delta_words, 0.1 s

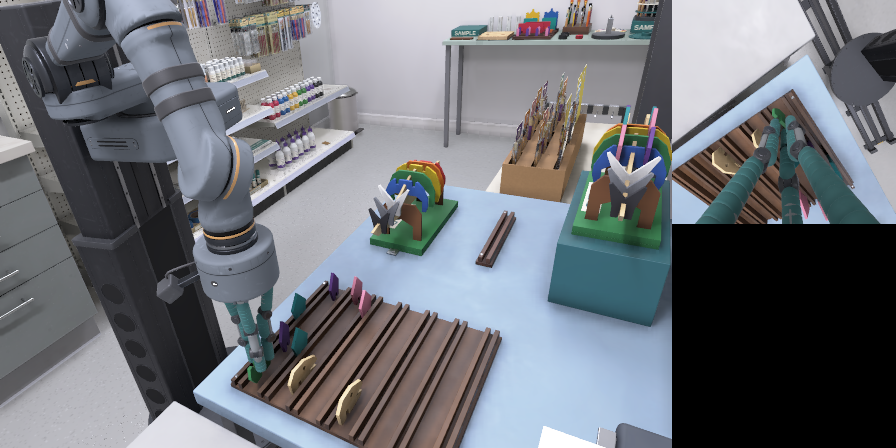R -157 491 492, 0 100 0, -92 0 39, 11. Base. Camera 1342, -5 49 87, 100 9 0

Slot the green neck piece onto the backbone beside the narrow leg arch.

R up 25 away 2 tipaway 0 close 10 B500500500
